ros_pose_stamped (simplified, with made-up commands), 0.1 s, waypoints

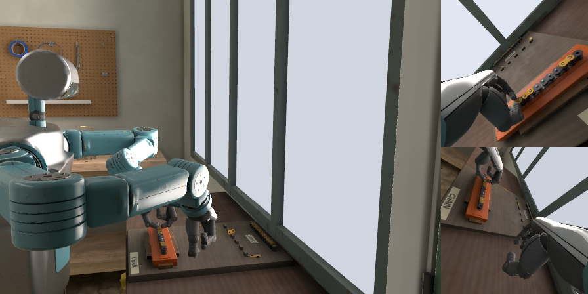R 469 -241 90, 0 0 -100, 58 82 0, 12, tips 18 28 106, 17 66 108, 6 43 74. L 403 50 51, -1 0 -100, -100 -1 1, 1, tips 18 -34 107, 19 -56 108, 6 -45 65. Base. Camera 310 -1067 445, 24 96 -13, 97 -24 1
right_pose: {position: {x: 0.4692, y: -0.2414, z: 0.0900}, orientation: {x: -0.303, y: -0.953, z: -0.001, w: 0.001}}
right_gripper: {position: 0.0119}
right_thumb: {thumb_x: 0.0178, thumb_y: 0.0277, thumb_z: 0.1065}
right_index: {index_x: 0.0174, index_y: 0.0658, index_z: 0.1081}
right_middle: {middle_x: 0.0065, middle_y: 0.0433, middle_z: 0.0739}
left_pose: {position: {x: 0.4031, y: 0.0503, z: 0.0511}, orientation: {x: 0.711, y: -0.703, z: -0.005, w: 0.004}}
left_gripper: {position: 0.0010}
left_thumb: {thumb_x: 0.0177, thumb_y: -0.0343, thumb_z: 0.1066}
left_index: {index_x: 0.0190, index_y: -0.0559, index_z: 0.1080}
left_middle: {middle_x: 0.0065, middle_y: -0.0447, middle_z: 0.0645}
base: {forward: 0.0000, left: 0.0000, turn_left: 0.000}

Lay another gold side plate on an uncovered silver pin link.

right_pose: {position: {x: 0.4691, y: -0.2408, z: 0.0895}, orientation: {x: -0.308, y: -0.951, z: -0.001, w: -0.001}}
right_thumb: {thumb_x: 0.0179, thumb_y: 0.0262, thumb_z: 0.1072}
right_index: {index_x: 0.0173, index_y: 0.0657, index_z: 0.1081}
right_middle: {middle_x: 0.0057, middle_y: 0.0432, middle_z: 0.0738}
left_pose: {position: {x: 0.4031, y: 0.0502, z: 0.0511}, orientation: {x: 0.711, y: -0.703, z: 0.000, w: -0.001}}
left_gripper: {position: 0.0094}
left_thumb: {thumb_x: 0.0177, thumb_y: -0.0273, thumb_z: 0.1066}
left_index: {index_x: 0.0180, index_y: -0.0639, index_z: 0.1080}
left_middle: {middle_x: 0.0065, middle_y: -0.0437, middle_z: 0.0685}
base: {forward: 0.0000, left: 0.0003, turn_left: 0.000}
